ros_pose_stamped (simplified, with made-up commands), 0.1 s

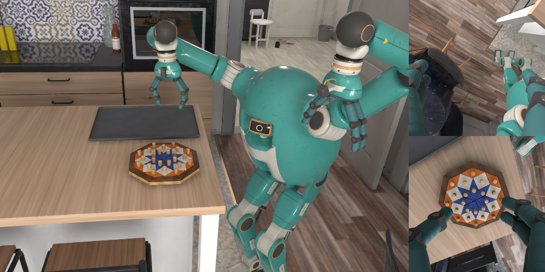R 454 -122 218, -3 4 -100, -63 77 5, 67, tips 0 -43 146, 12 42 147, -12 41 147. L 336 425 321, 0 0 -100, 0 -100 0, 126, tips 0 75 145, 12 -74 147, -12 -74 147. Base. Camera 1018 845 702, -52 -70 -48, -81 58 3
right_pose: {position: {x: 0.4535, y: -0.1222, z: 0.2176}, orientation: {x: 0.336, y: -0.942, z: -0.024, w: 0.006}}
right_gripper: {position: 0.0669}
right_thumb: {thumb_x: 0.0000, thumb_y: -0.0426, thumb_z: 0.1461}
right_index: {index_x: 0.0115, index_y: 0.0416, index_z: 0.1475}
right_middle: {middle_x: -0.0115, middle_y: 0.0411, middle_z: 0.1472}
left_pose: {position: {x: 0.3359, y: 0.4250, z: 0.3211}, orientation: {x: 1.000, y: 0.000, z: 0.000, w: 0.001}}
left_gripper: {position: 0.1261}
left_thumb: {thumb_x: 0.0000, thumb_y: 0.0751, thumb_z: 0.1454}
left_index: {index_x: 0.0115, index_y: -0.0740, index_z: 0.1465}
left_middle: {middle_x: -0.0115, middle_y: -0.0741, middle_z: 0.1465}
base: {forward: 0.0000, left: 0.0000, turn_left: 0.000}

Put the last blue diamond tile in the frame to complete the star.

right_pose: {position: {x: 0.4535, y: -0.1222, z: 0.2175}, orientation: {x: 0.336, y: -0.942, z: -0.024, w: 0.006}}
right_gripper: {position: 0.0949}
right_thumb: {thumb_x: 0.0000, thumb_y: -0.0565, thumb_z: 0.1459}
right_index: {index_x: 0.0115, index_y: 0.0553, index_z: 0.1472}
right_middle: {middle_x: -0.0115, middle_y: 0.0558, middle_z: 0.1469}
base: {forward: 0.0000, left: 0.0003, turn_left: 0.000}
